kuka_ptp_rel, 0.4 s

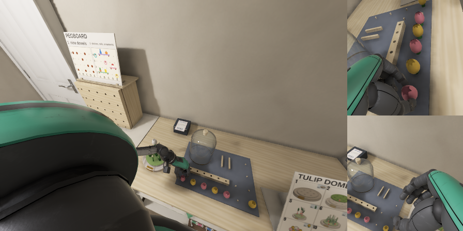R joints 54 65 -34 118 -87 74 -151, 420 -161 480, -18 38 -91, 91 42 -1, 30, tips 15 24 125, 21 69 126, 4 70 125, -12 70 122, -28 72 109. L joints -10 51 -25 99 76 -39 -32, 318 219 46, -16 -19 -97, -77 64 0, 11, tips 15 -28 125, 15 -66 126, 6 -44 74, -10 -41 66, -22 -39 60. Torso joints 425. Base. Head 42 38. Camera 66 58 717, 58 53 -62, 67 -74 0

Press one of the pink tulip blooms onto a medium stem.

R: GRIP(30.0)
L: GRIP(0.0)
L: SET_thumb({thumb_x 0.5, thumb_y -6.4, thumb_z -1.5})
L: SET_index({index_x 1.5, index_y 5.5, index_z -1.6})
L: SET_middle({middle_x 0.1, middle_y -0.2, middle_z -3.6})
L: SET_ring({ring_x 0.0, ring_y 0.6, ring_z -4.5})
L: SET_little({little_x 0.7, little_y -0.5, little_z -2.9})
